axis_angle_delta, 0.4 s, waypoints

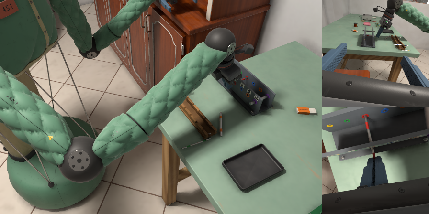R 829 157 853, 22 27 -94, 77 -63 0, 3. L 552 457 951, 72 -69 -7, -69 -71 -12, 110. Camera 877 -601 1526, -25 63 -74, 93 37 0

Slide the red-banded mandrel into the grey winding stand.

right position: 0.4 0.5 -0.1; gripper: 0.0
left position: 0.0 -0.1 0.0; rotation: 0.70 -0.67 -0.27 0.1
